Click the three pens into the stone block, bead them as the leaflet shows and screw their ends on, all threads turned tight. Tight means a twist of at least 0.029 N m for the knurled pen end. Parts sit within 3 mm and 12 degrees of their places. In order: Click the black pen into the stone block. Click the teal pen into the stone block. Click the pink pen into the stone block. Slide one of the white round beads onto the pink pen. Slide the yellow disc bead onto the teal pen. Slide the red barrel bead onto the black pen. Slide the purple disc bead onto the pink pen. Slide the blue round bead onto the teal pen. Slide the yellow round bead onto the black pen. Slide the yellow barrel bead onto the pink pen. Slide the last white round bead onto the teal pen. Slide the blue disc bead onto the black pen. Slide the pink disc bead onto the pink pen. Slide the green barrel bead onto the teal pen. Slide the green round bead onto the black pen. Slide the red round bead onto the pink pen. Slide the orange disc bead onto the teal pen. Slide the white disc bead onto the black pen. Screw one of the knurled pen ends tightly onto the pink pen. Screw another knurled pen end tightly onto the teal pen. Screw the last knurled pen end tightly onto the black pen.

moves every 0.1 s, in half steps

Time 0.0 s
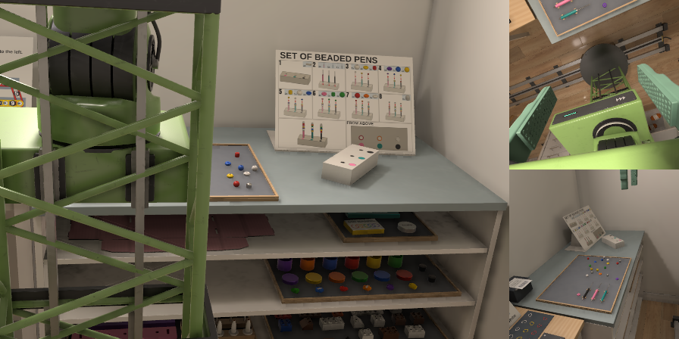C521 R446529552500600500600500506104e450377479

hold
B500502496
B500509487
B500517473
B499526459
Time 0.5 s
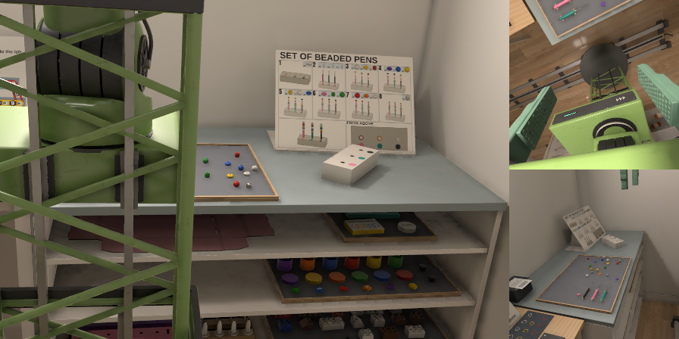C521 R446529552500600500600500501104e447377479

B498534448
B497541438
B495546431
B492548426
B489549424
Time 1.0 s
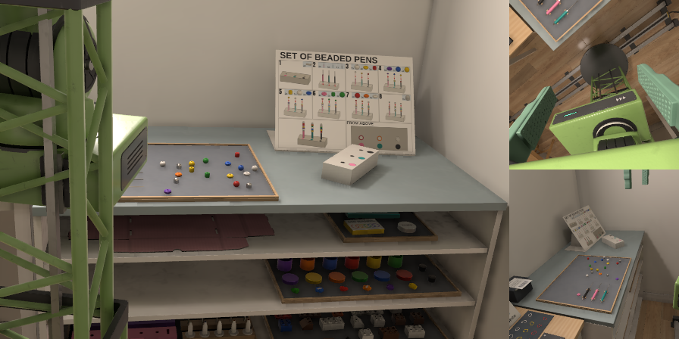C521 R448529545500600500597500477104e432377474

B486548424
B484546427
B484541433
B484535441
B485527451
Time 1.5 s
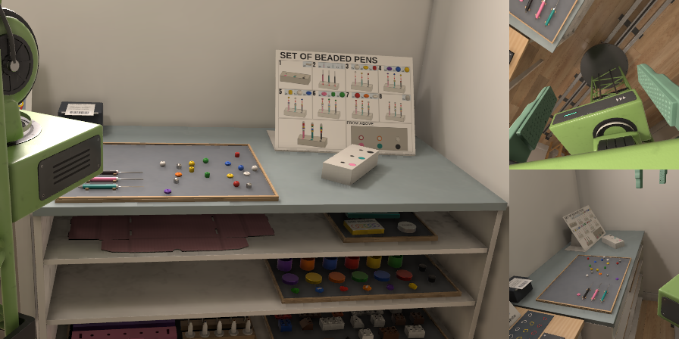C521 R447529532500600500589500453104e414377468

B488520462
B492513475
hold
hold
hold
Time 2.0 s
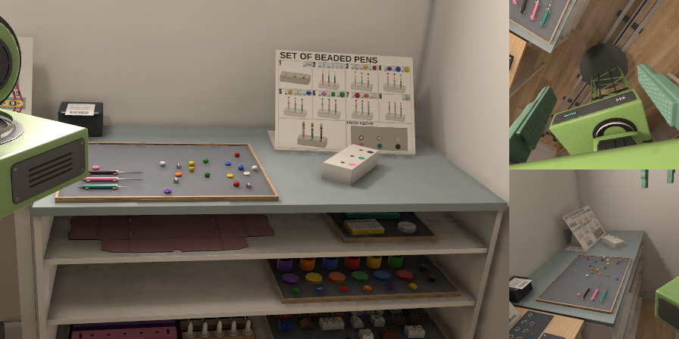C521 R448529528500600500586500448104e409377466

hold
hold
hold
hold
R500502500
R500508500e500508500
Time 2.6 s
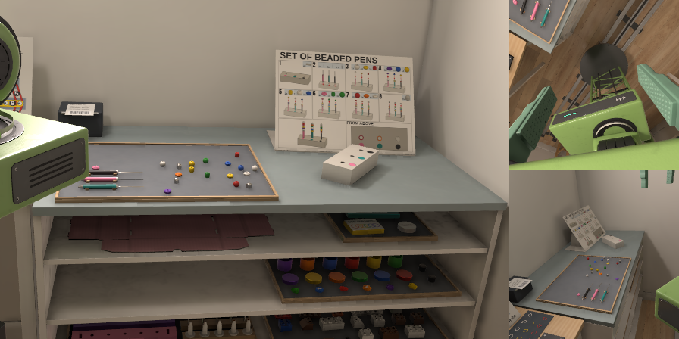C521 R447529528500600500586500448104e409377466

R500516500e499518498
R500524500e499526498
R500532500e499534498
R500542500e501540502
R500550500e504542507
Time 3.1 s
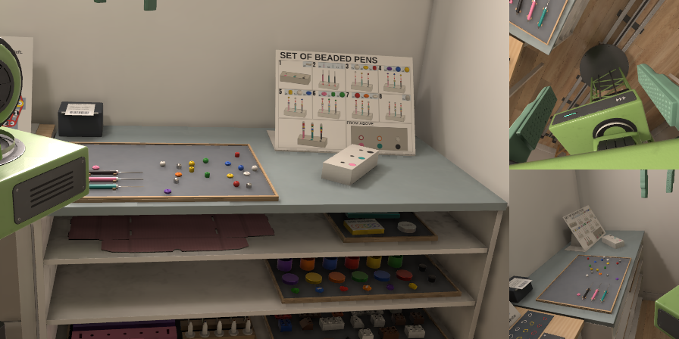C521 R447538528500600499586500448104e409384466

R500550500e505542509
R500548500e502542506
R500542500e501542502
R500542500e500542500
R500542500e500542500
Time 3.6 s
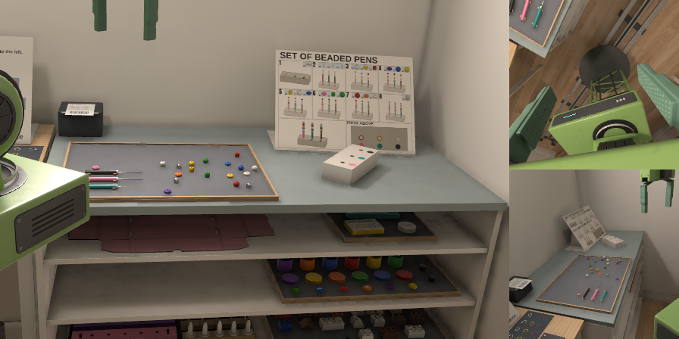C521 R447551528500600500586500448104e410395468

R500540500e499542498
R500538500e497542497
R500542500e499542498
R500544500e501542502
R500542500e500542500
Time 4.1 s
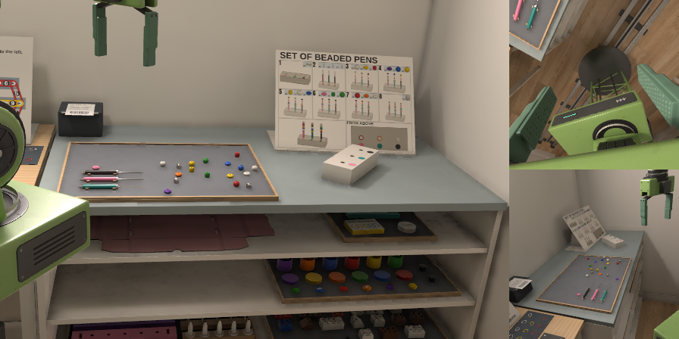C521 R447562528500600500586500448104e410406468

R500540500e499542498
R500542500e500542500
R500540500e499542498
R500542500e500542500
R500540500e499542498
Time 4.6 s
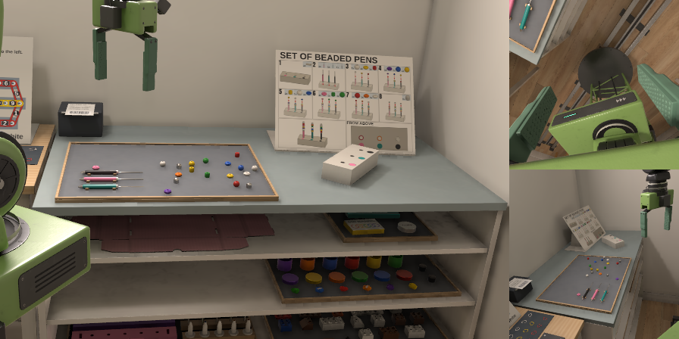C521 R447573528500600500586500448104e410418468

R501542502e499542498
R500544500e500544500
R500544500e499544498
R500544500e500544500
R500542500e500542500
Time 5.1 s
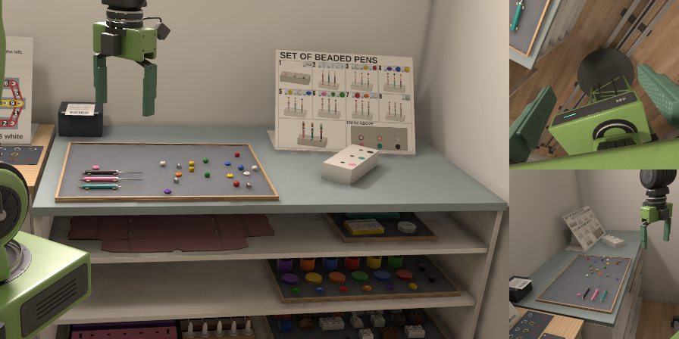C521 R447585528500600500586500448104e410429468

R500540500e499542498
R500540500e499542498
R500540500e499542498
R500536500e498542494
R500528500e492538488
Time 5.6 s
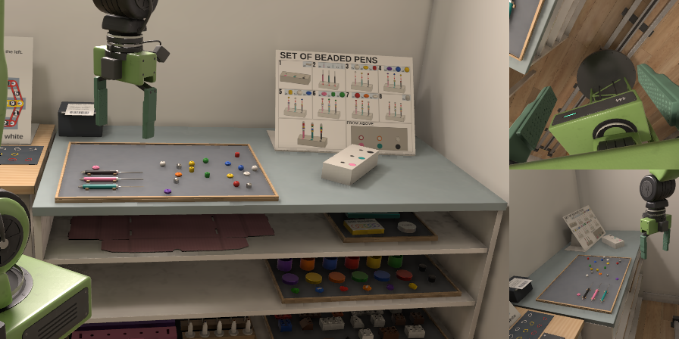C521 R448594528500600499586500448104e410440467

R500518500e495526491
R500510500e499512498
hold
hold
hold
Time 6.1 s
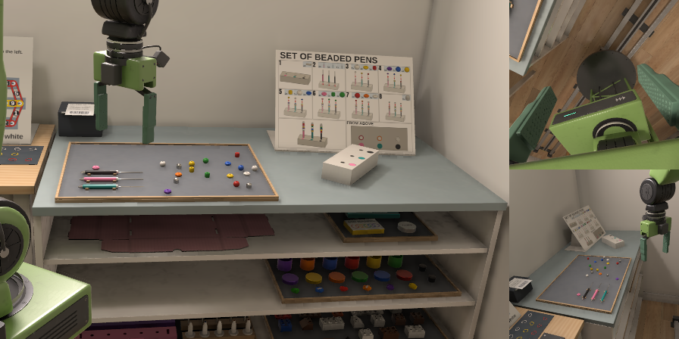C521 R448596528500600500586500448104e409444466

R497508521495506504460
R494518542491512505460
R487530561485518510460
R478534566483524514460
R476538573480528517460
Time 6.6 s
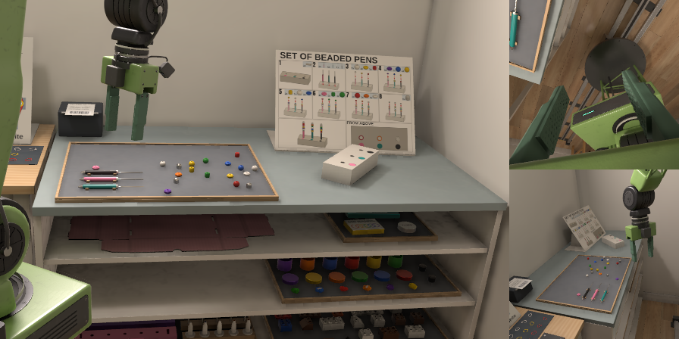C521 R444603542491599489577500436060e417446484

R473538576480528517460
R473538579482528518471
R474540583483528520500
R475538585484528522500
R475538585487528522500
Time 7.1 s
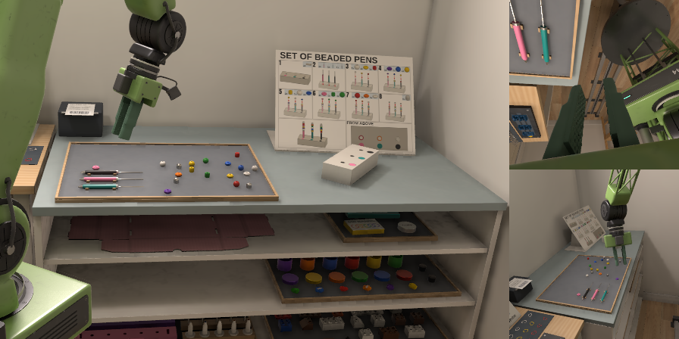C521 R438612561472593478560499420023e430456516

R475536585488530523500
R474536586488530523500
R474536589490528525500
R474536589492528525500
R475536587492530525500
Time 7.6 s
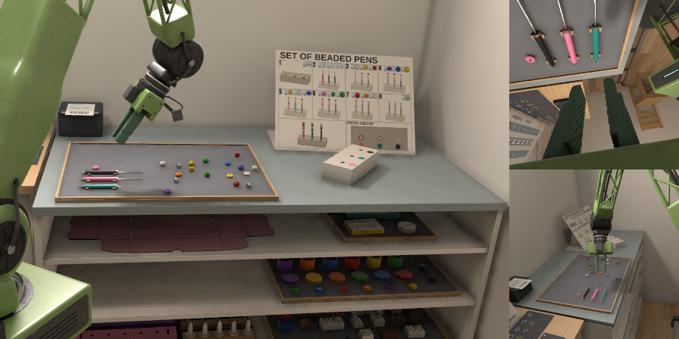C521 R430622586445581479535499406023e440470542

R472540584494530524500
R466554574495526522500
R460566555499520520500
R464564528499512511500
R472548508501506504500
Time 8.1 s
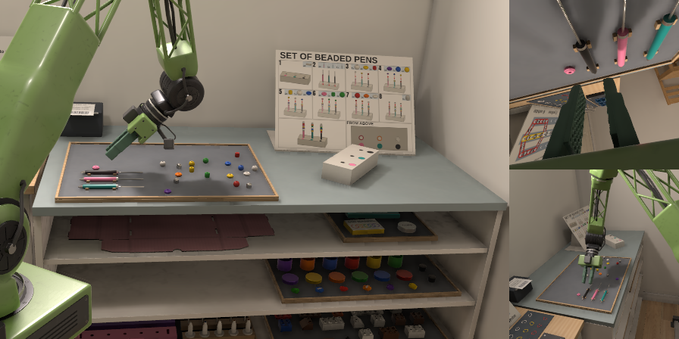C521 R421637600431571487518499402023e446486563

R485524497
hold
hold
hold
R498516501
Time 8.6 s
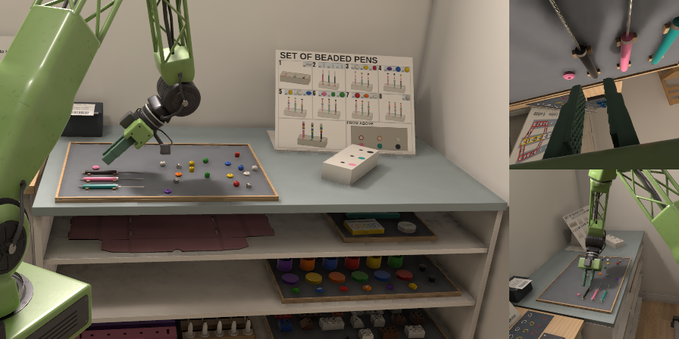C521 R420639600430571488517500401023e446488565

R496530501500498500493
R497536503
R498530501
R500520500
R500512500
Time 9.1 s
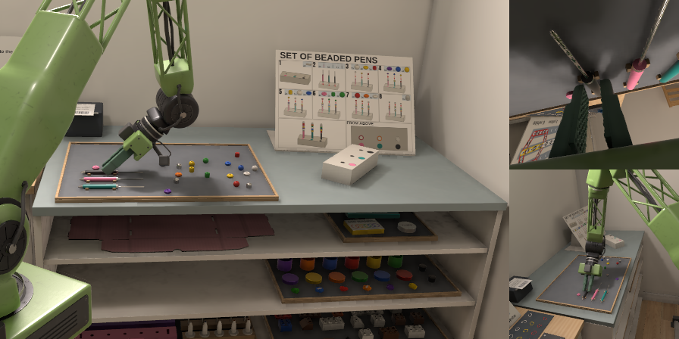C521 R419646601430571487518500402016e448493570

hold
hold
R500500500500500500483
hold
hold
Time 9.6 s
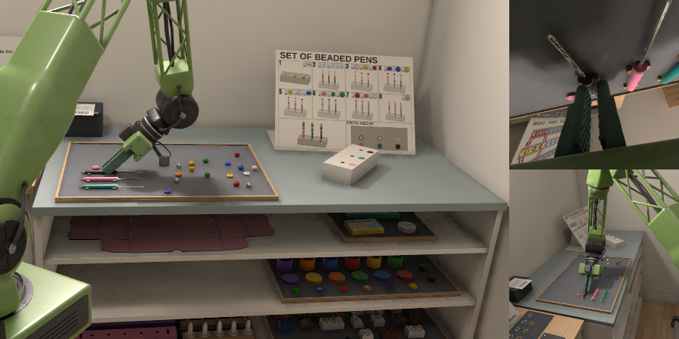C521 R419647601430571487518500402010e448494570

hold
hold
hold
R500496500
R500476500
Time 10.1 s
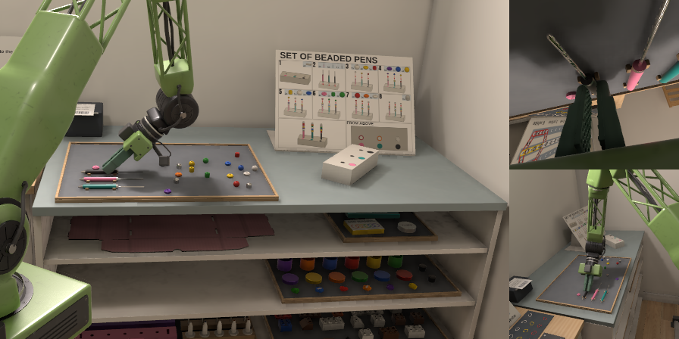C521 R419646601430571487518500402009e448494570

R503450500
R514424504502500496500
R532414509502500490500
R564432519503500482500
R593462531503500473500
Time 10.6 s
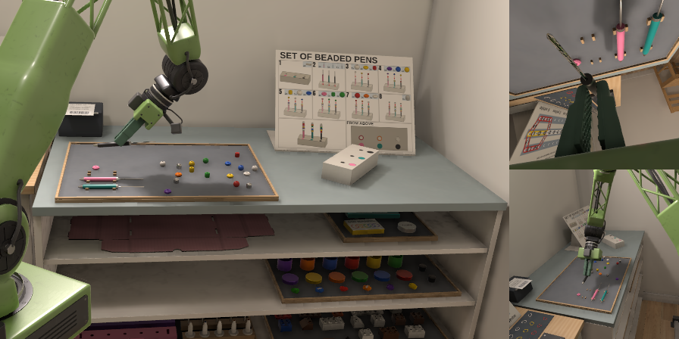C521 R429628604438577489518500402009e445481556

R609484538505500469500
R612490538507500465500
R615494538507500465500
R616494540507500465500
R619494540507500462500
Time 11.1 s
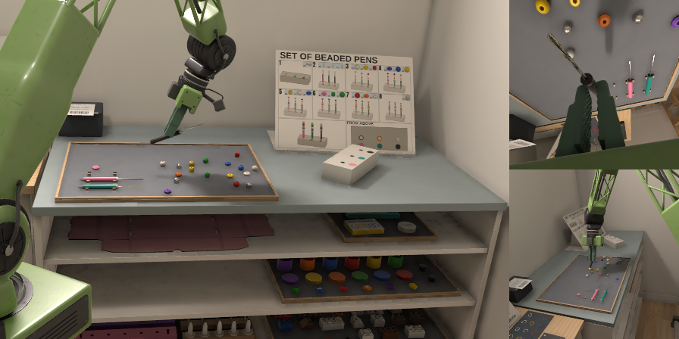C521 R459625614463593493518500402009e449478551

R616494540507500462500
R613494540506500464500
R618494539507500465500
R618492539507500465500
R618490539507500462500
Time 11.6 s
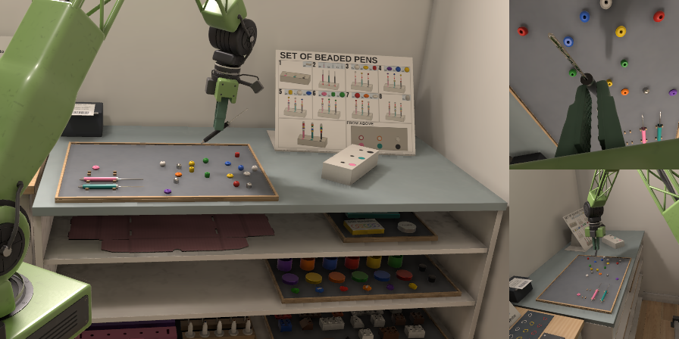C521 R490623624494600499518500402009e454480550

R616490540507500462500
R616488540506500464500
R619488540507500465500
R617488541507500465500
R616486540507500462500
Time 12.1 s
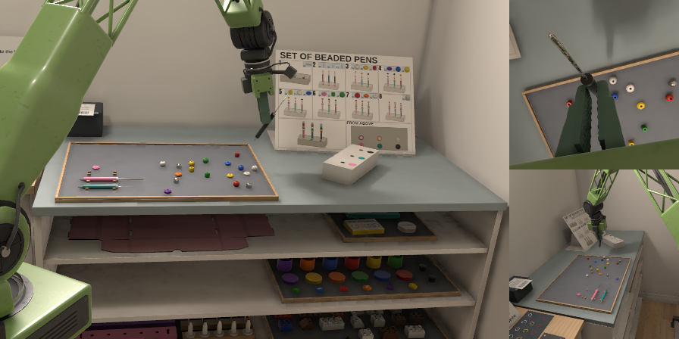C521 R521619634525597504517500402009e459484553

R616486540507500462500
R618486539506500464500
R618486539506500464500
R613484540507500465500
R613484540507500465500
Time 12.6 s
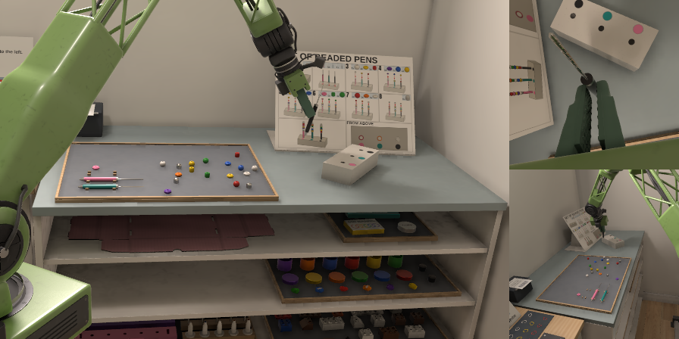C521 R552614644554584509517500401009e467492559

R615492538507500465500
R614504534505500469500
R607520529505500478500
R596534526504498486500
R575540517501498492500
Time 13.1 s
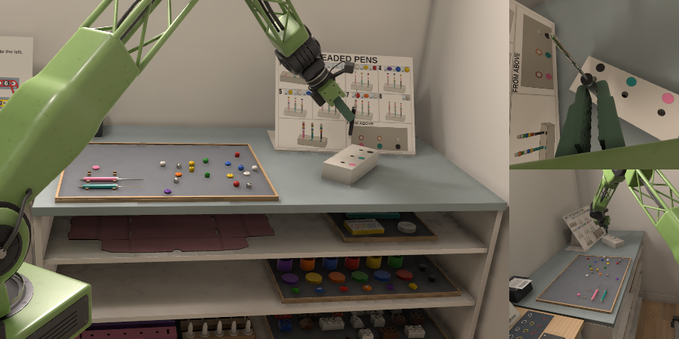C521 R580618652569571512517500401009e479506566

R550534509
R524520506
R507510502
hold
hold
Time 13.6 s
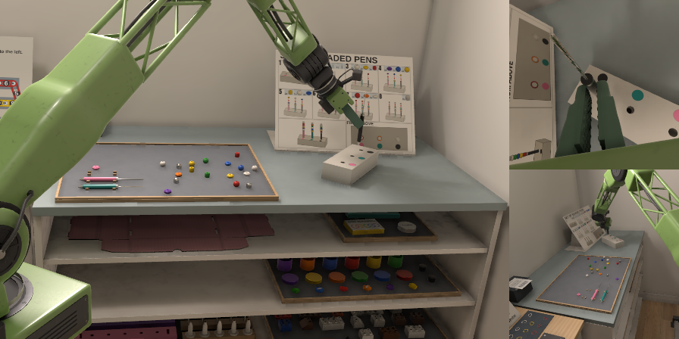C521 R584621653570571512517500401009e484511568

R509510508
R517518514
R517528514
R509528508502500499500
R504530505
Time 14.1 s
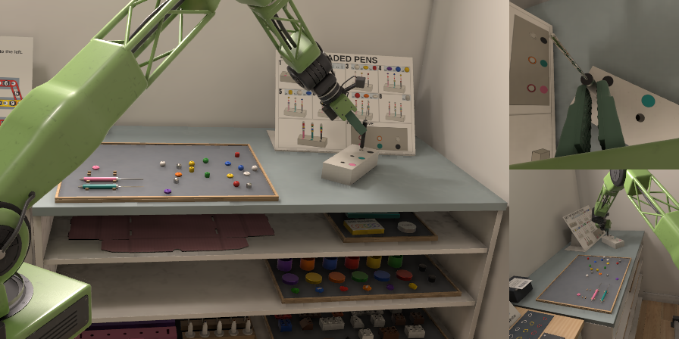C521 R587627655570570512517500401009e487516571

R501530502
R500532500
R500532500
R500532500
R500526500
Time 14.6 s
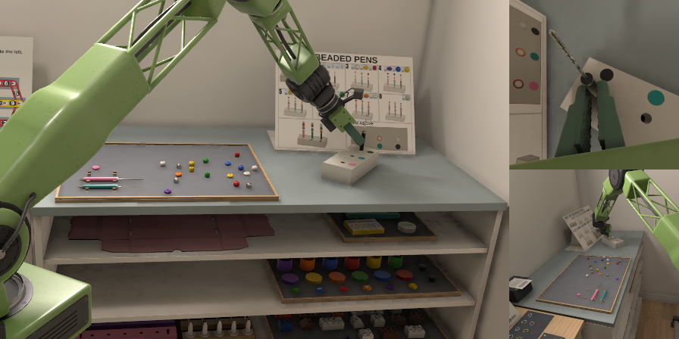C521 R587634655571569513517500401009e488520573

R500520500
hold
R500510500
R500500500
R502496499
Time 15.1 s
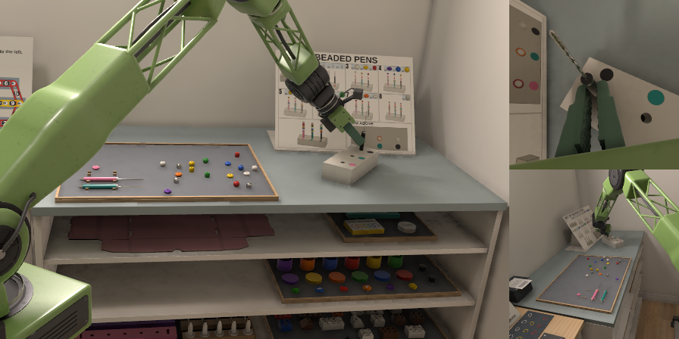C521 R587634655570570512517500401009e488520573

hold
R500496500
hold
R500496500500500500515
hold
hold
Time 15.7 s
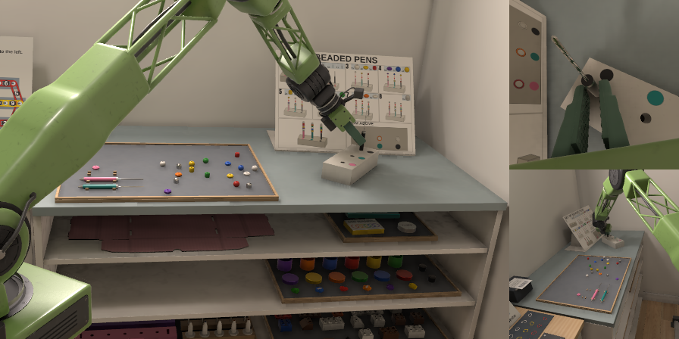C521 R587633655570570512517500401019e488520573

hold
R497500500
R482484497
R464464494
R444438490
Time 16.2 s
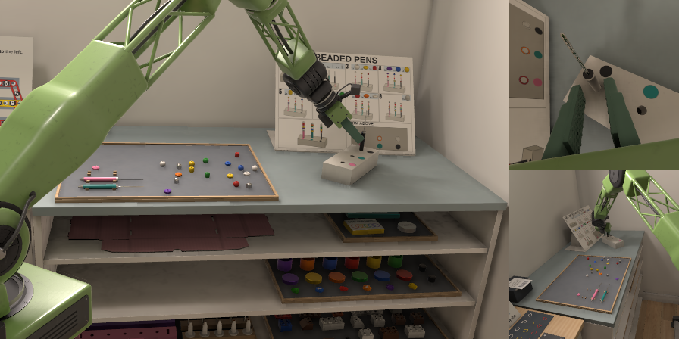C521 R585631655570570512517500401024e485516572

R430430486
R415434478498500507500
R406454467497500515500
R400482457495500525500
R393506449493500532500
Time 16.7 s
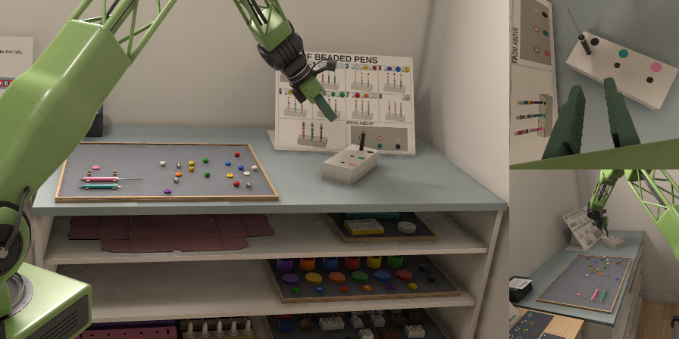C521 R561616648563577512517501402024e471498563

R392518445492500536500
R389518442493500538500
R388518443493500538500
R388518443493500538500
R388518443493500538500
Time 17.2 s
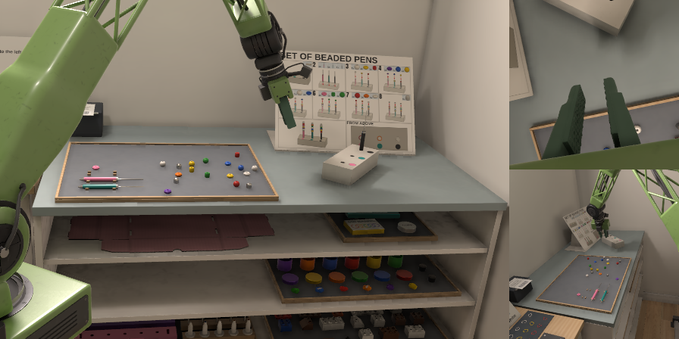C521 R532620633536593507518500402024e463486554

R388514443493500538500
R388514446493500538500
R386514445493500538500
R388514443494500539500
R388512443491500539500
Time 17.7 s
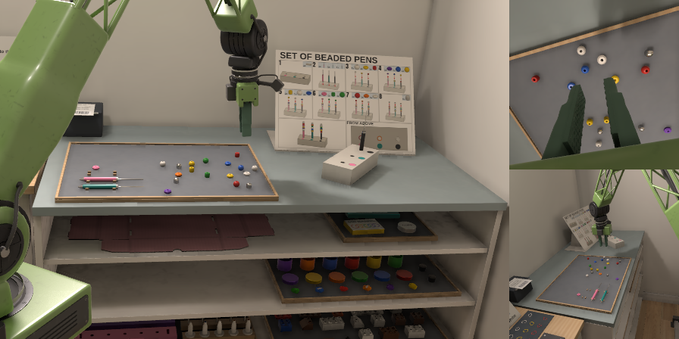C521 R502624618505600502518501402024e457479547

R388510443491500539500
R388510443493500538500
R389508442493500538500
R388508443493500538500
R386508445493500538500
